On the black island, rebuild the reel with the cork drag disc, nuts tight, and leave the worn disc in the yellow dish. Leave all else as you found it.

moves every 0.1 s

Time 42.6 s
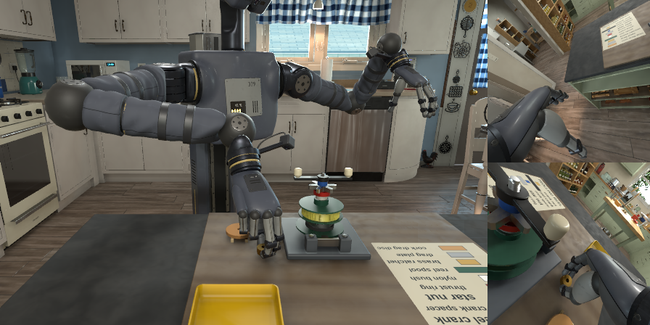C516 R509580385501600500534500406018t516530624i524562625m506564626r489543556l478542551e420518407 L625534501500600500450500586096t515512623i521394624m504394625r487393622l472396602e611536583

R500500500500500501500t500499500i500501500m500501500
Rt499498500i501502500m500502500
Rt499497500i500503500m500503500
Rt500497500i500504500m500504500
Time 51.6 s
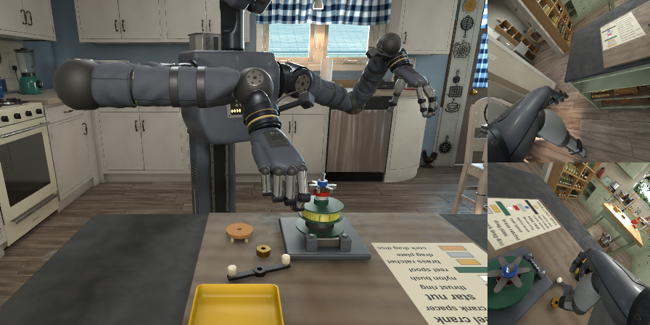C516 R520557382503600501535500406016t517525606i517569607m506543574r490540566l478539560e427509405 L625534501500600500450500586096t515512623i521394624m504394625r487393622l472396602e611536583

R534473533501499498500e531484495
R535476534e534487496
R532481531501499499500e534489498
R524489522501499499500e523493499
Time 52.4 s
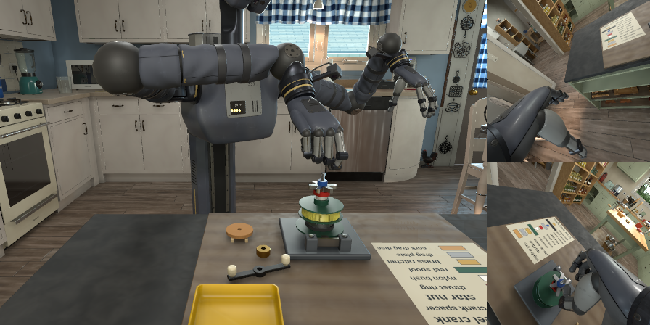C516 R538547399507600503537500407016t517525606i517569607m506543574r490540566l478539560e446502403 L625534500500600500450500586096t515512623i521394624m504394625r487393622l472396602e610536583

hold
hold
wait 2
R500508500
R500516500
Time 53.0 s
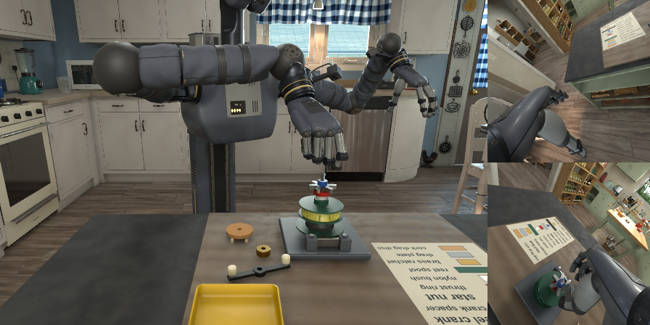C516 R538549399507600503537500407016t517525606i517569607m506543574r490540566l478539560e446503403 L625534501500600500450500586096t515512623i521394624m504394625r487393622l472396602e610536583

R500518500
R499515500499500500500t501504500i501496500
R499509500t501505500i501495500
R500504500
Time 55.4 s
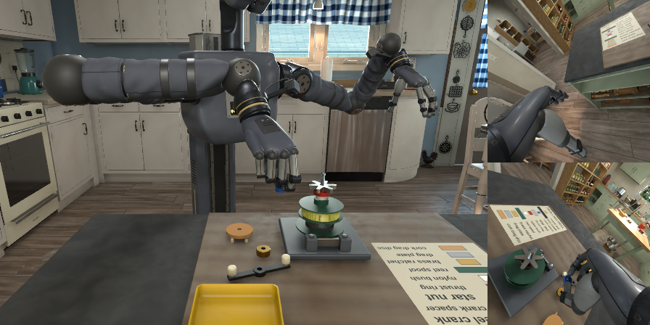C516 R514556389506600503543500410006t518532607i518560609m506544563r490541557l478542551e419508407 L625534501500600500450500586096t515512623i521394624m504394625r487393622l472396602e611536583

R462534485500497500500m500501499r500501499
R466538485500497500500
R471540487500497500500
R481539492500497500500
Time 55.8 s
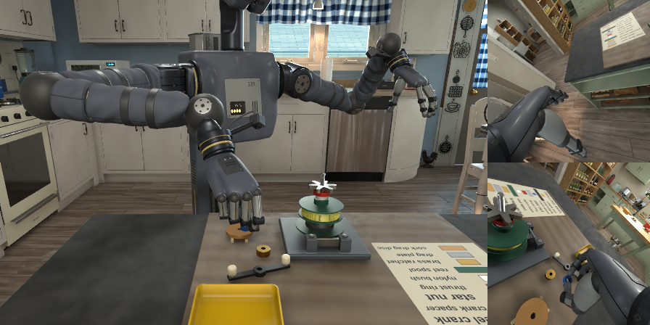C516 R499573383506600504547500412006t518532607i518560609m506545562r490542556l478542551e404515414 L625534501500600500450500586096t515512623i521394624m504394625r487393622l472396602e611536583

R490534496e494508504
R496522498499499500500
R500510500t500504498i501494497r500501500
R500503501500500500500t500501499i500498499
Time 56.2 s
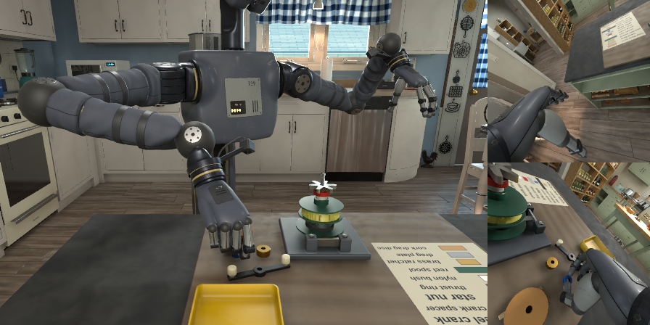C516 R497583382506600503549500413006t518532607i518560609m506545562r490542556l478542551e403518415 L625534500500600500450500586096t515512623i521394624m504394625r487393622l472396602e610536583

R500499500t500499500i500501500r500499500
Rt500498500i500502500r500499500
Rt500496501i500504500
Rt499494500i499507500m500499504r500499502l500499501
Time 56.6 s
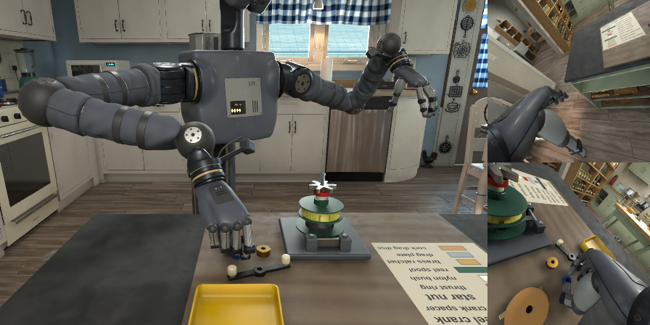C516 R497583382506600503549500413009t518529607i518562609m506545562r490541556l478542551e403518415 L625534501500600500450500586096t515512623i521394624m504394625r487393622l472396602e610536583

Rt499497499i499506499m500499506r500499506l500500503
Rm500500506l500499504
R501498500t500498500i500503499m500500506l501497504
R501487500500502501500t498490501i499510500m500500505r500500502l501498505
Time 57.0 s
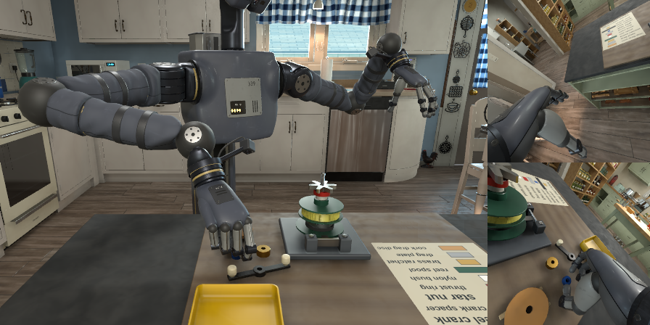C516 R497582382506600503549500413016t517526606i517569608m506544569r490540562l478540555e403518415 L625534501500600500450500586096t515512623i521394624m504394625r487393622l472396602e610536583

R503473501500505501500t497484509i498518512m500499505r500500502
R510462502500508501500t498484513i499513512r500500502
R518457502500509501500r500500502l500500501
R526459502500510502500t499495505i500503503r500500502l500500501e532482484 Le500501500
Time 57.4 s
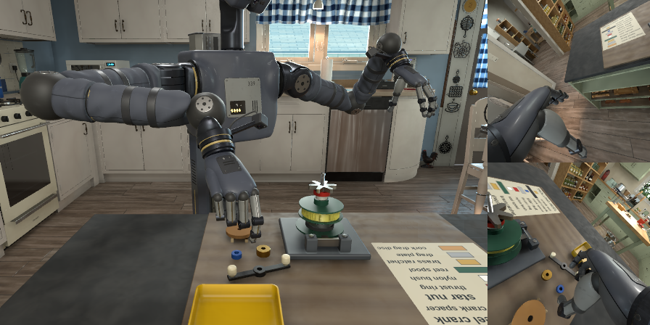C516 R501567382505600503540500408041t515508619i516585620m506543574r490540564l479539559e408514412 L625534501500600500450500586096t515512623i521394624m504394625r487393622l472396602e610536583

R533463503499511502500t498499501e542481482
R539467503499511502500t500499501e547482483
R542472504500510501500
R545476504500510501500
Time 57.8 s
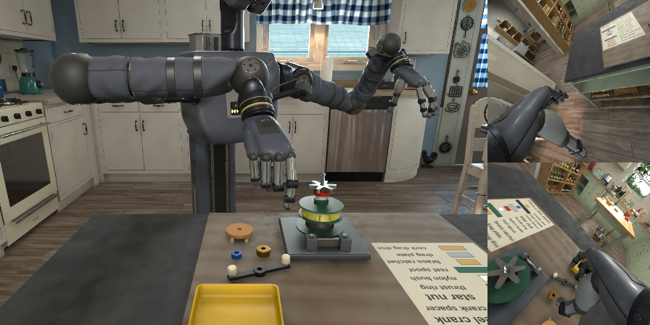C516 R517553384503600502524501403044t514506620i515587621m506543574r490540566l479539560e428506405 L625534501500600500450500586096t515512623i521394624m504394625r487393622l472396602e611536583

R546479504499510502500t501500500
R546483505499511502500
R544488505499511501500e557488503
R533494503499510501500
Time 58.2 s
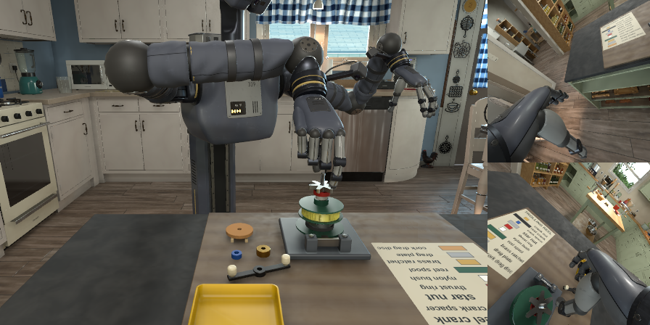C516 R537545385501600500508500400044t515506621i515587621m506543574r490540566l479539560e453501404 L625534501500600500450500586096t515512623i521394624m504394625r487393622l472396602e611536583

R519498502500509501500
R509501500500506500500
R504501500
hold
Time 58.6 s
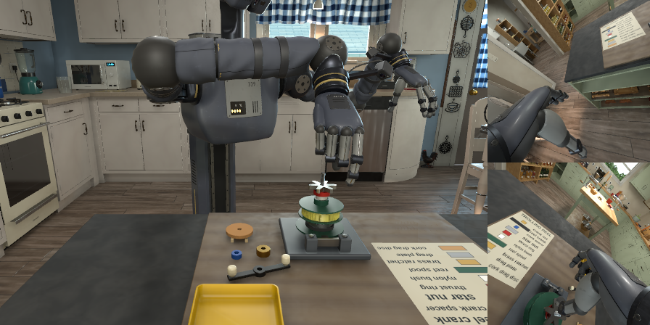C516 R543545386500600500499500400044t515506620i515587621m506543574r490540566l479539560e462500405 L625534500500600500450500586096t515512623i521394624m504394625r487393622l472396602e611536583

hold
R500500500
hold
R500502500
R500511500500499500500
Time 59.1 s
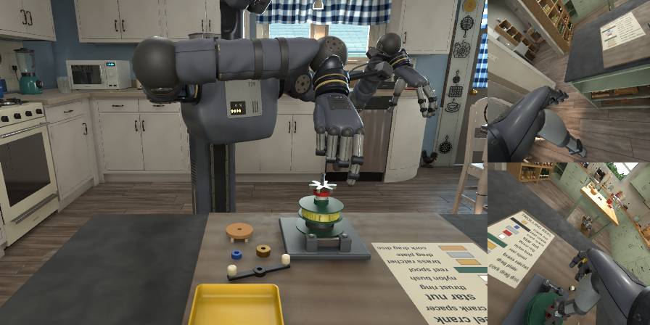C516 R543546386500600500499500400044t515506620i515587621m506543574r490540566l479539560e462500405 L625534501500600500450500586096t515512623i521394624m504394625r487393622l472396602e611536583

R501521500500497500500
R500525500
R500523502
R500513513
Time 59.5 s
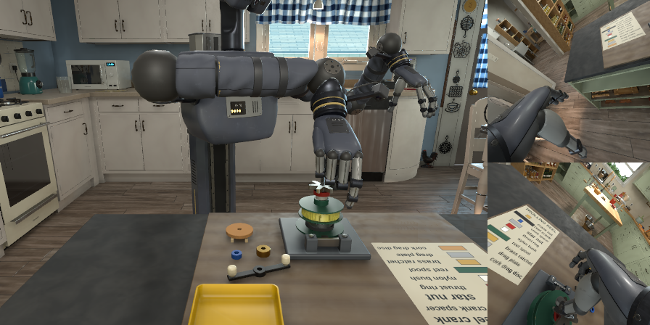C516 R543556387500600500502500400042t515508620i515587621m506543574r490540566l479539560e462505404 L625534500500600500450500586096t515512623i521394624m504394625r487393622l472396602e611536583

R499504525t499500500e504498501
R489502527
R477500519t497495500
R470499502t497496500
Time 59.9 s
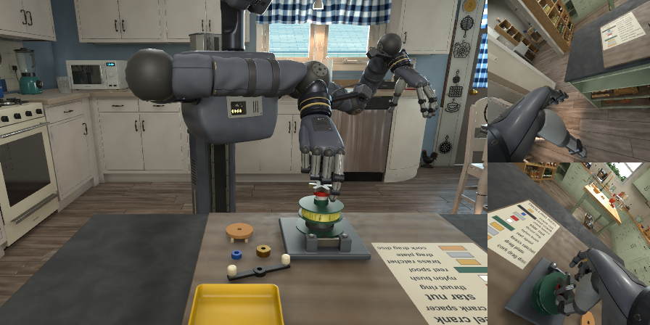C516 R537556396500600500502500400044t516507621i515587621m506543574r490540566l479539560e459505404 L625534501500600500450500586096t515512623i521394624m504394625r487393622l472396602e611536583

R472499487t497496499
R484500476t497498499
R498500471t498500499
R514499474t500502500
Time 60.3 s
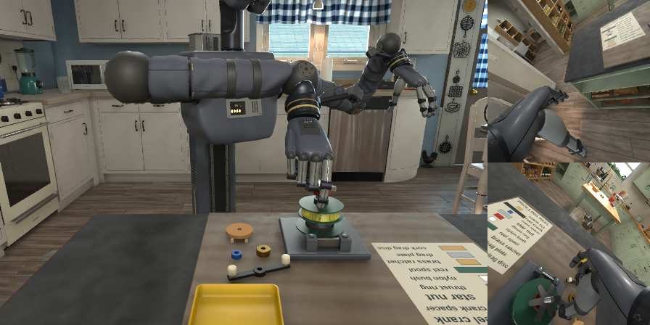C516 R532556385500600500502500400048t512503620i515587621m506543574r490540566l479539560e450506403 L625534501500600500450500586096t515512623i521394624m504394625r487393622l472396602e611536583

R525499484t501503500e522498502
R529500499t502503500e530495504
R526500513t503503500e526499504
R515500525e517500503
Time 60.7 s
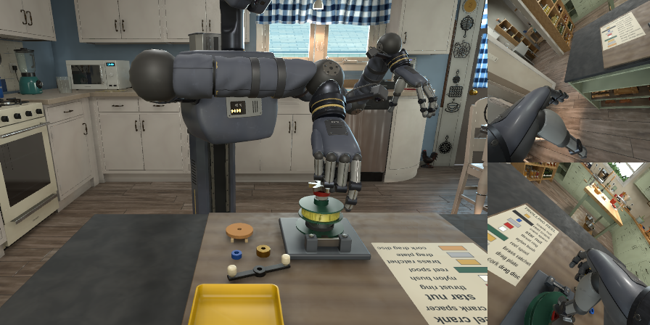C516 R543556386500600500502500400041t513510620i515587621m506543574r490540566l479539560e461505404 L625534500500600500450500586096t515512623i521394624m504394625r487393622l472396602e611536583

R502500531
R486500527
R474500516t499496500
R470500500t499497499
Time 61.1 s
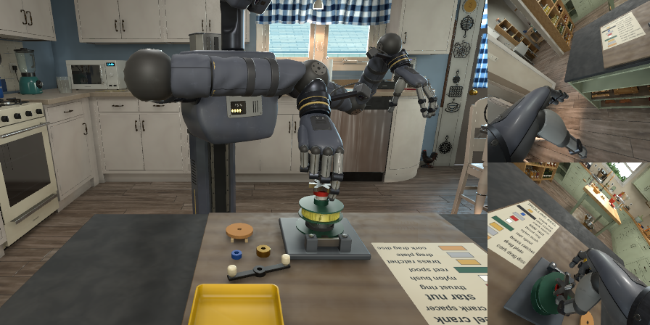C516 R537556395500600500502500400043t517507620i515587621m506543574r490540566l479539560e458505404 L625534501500600500450500586096t515512623i521394624m504394625r487393622l472396602e611536583

R474500486t498498499
R486500475t497500499
R499500471t497502500e496497500
R514500475t497503500
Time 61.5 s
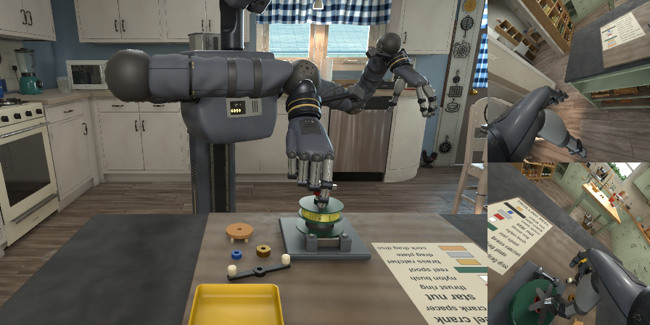C516 R532556385500600500502500400045t513506619i515587621m506543574r490540566l479539560e451505403 L625534501500600500450500586096t515512623i521394624m504394625r487393622l472396602e611536583

R525499485
R529500501t499503499
R526500515t500503499
R514499525
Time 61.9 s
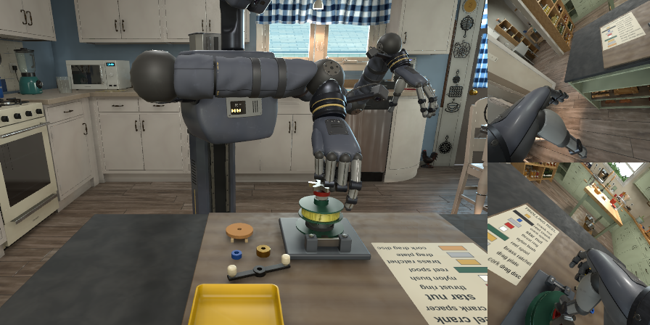C516 R544555387500600500502500400038t511512618i515587621m506543574r490540566l479539560e461506404 L625534500500600500450500586096t515512623i521394624m504394625r487393622l472396602e611536583

R500499530t502499500
R484500526e492497499
R472502516
R469502499t497496500
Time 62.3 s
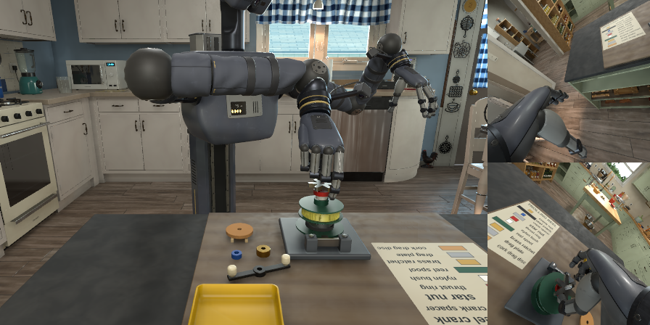C516 R537555396500600500502500400040t515510618i515587621m506543574r490540566l479539560e458505404 L625534501500600500450500586096t515512623i521394624m504394625r487393622l472396602e611537583

R472500484
R485500474
R500500471t498501500
R515500477t499502500
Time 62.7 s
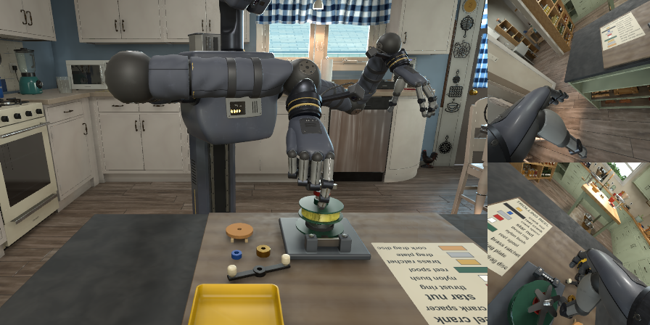C516 R533555385500600500502500400042t511508618i515587621m506543574r490540566l479539560e451506403 L625534501500600500450500586096t515512623i521394624m504394625r487393622l472396602e611536583

R526500487e524498502
R529500502t502501500e530495504
R525500516t503500500e528496505
R512499526e516500503
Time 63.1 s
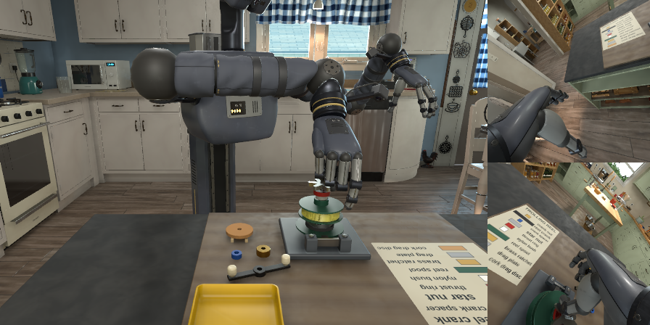C516 R544555387500600500502500400039t512512618i515587621m506543574r490540566l479539560e461505404 L625534500500600500450500586096t515512623i521394624m504394625r487393622l472396602e611537583

R498499530t503498500
R483501524
R472501514t500496500
R470500497
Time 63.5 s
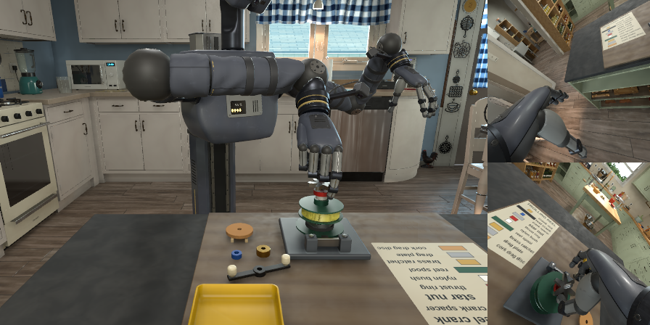C516 R536555396500600500502500400041t516509618i515587621m506543574r490540566l479539560e458505404 L625534501500600500450500586096t515512623i521394624m504394625r487393622l472396602e610536583

R475500483t498498500
R488500474
R500500471t498501500e496497500
R503500481
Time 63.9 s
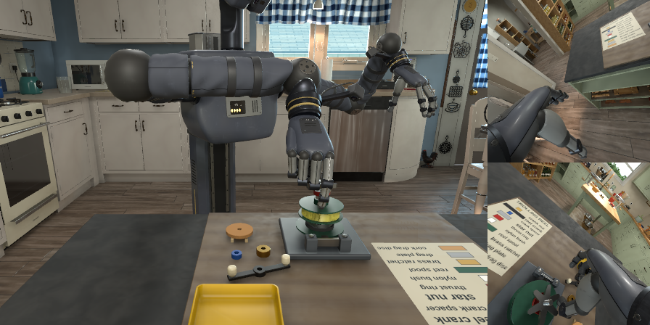C516 R532555385500600500502500400043t514508618i515587621m506543574r490540566l479539560e451505403 L625534501500600500450500586096t515512623i521394624m504394625r487393622l472396602e610536583

R502499494
hold
hold
hold
hold
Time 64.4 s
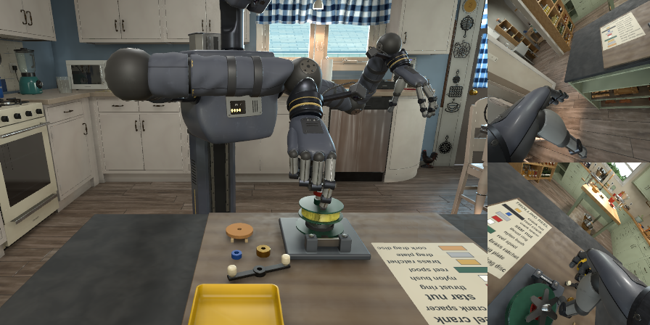C516 R532555384500600500502500400042t513508618i515587621m506543574r490540566l479539560e451505403 L625534501500600500450500586096t515512623i521394624m504394625r487393622l472396602e610536583

R514500496
R526500494
R530500504t503499500
R525500517
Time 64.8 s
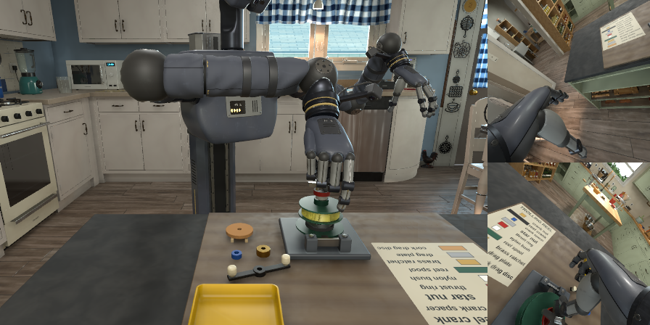C516 R541555384500600500502500400041t512510618i515587621m506543574r490540566l479539560e459505404 L625534500500600500450500586096t515512623i521394624m504394625r487393622l472396602e610536583

R511500527t503498500
R497500530t503498500
R482500521e488498498
R474500510t500498501e479496497
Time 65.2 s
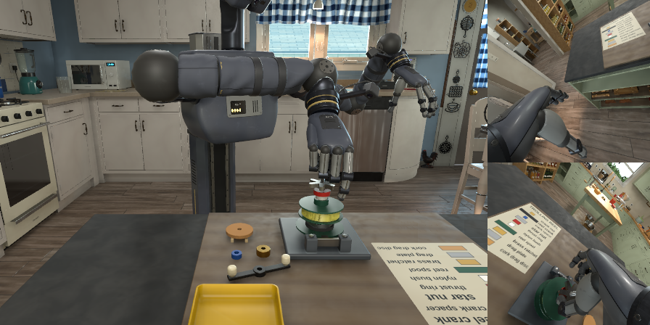C516 R542555394500600500502500400042t516509618i515587621m506543574r490540566l479539560e460505404 L625534501500600500450500586096t515512623i521394624m504394625r487393622l472396602e610536583

R482500504t500498502
R495500501t499498502
R503500500
R505500501t500502498i500496494
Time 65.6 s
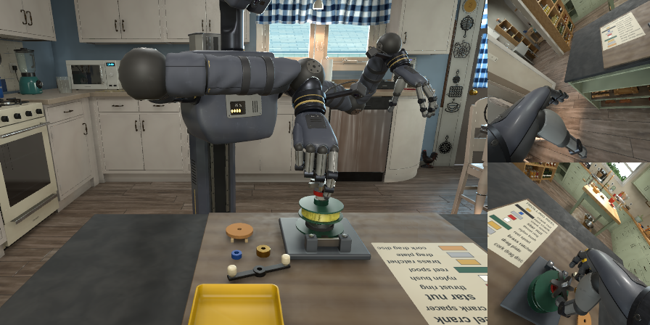C516 R537555396500600500502500400044t515506620i515587621m506543574r490540566l479539560e457505404 L625534501500600500450500586096t515512623i521394624m504394625r487393622l472396602e611536583

R503501502t500506492i500495492
R501503502i500496492
R500505503t499504492i500496492
R500506504t501504493i501495494
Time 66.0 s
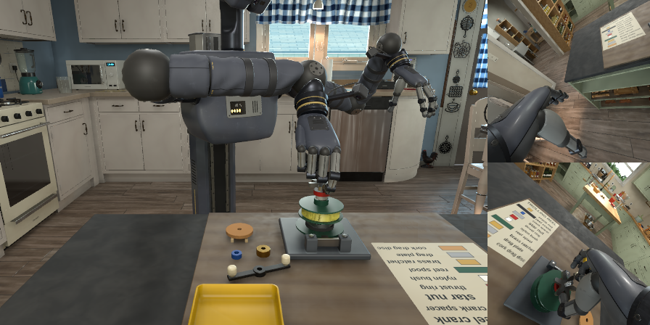C516 R537556397500600500502500400035t515512612i515581611m506543574r490540566l479539560e458505404 L625534501500600500450500586096t515512623i521394624m504394625r487393622l472396602e611536583

R500506504t501504495i501495496
R500505503t501504497i501495499
R500503502t501505499i501495500
R500502503t501505499i501495500
